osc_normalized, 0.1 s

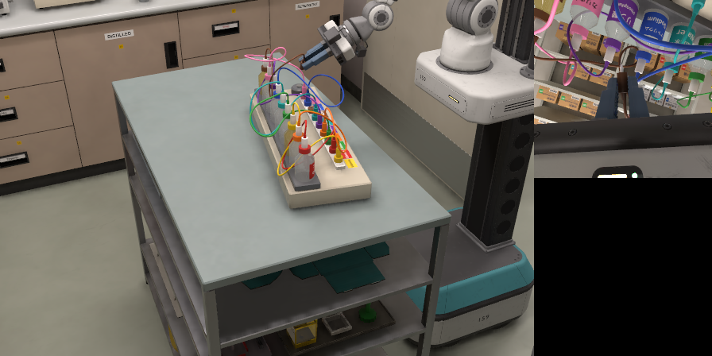R 585 4 210, 86 -16 -49, -5 93 -38, 11. Base. Camera 1285 1487 924, -30 -78 -55, -92 38 -3

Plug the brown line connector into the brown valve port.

[-0.043, 0.018, -0.110, 0.126, -0.050, -0.136, 0.99, 0.000, 0.000, 0.000]
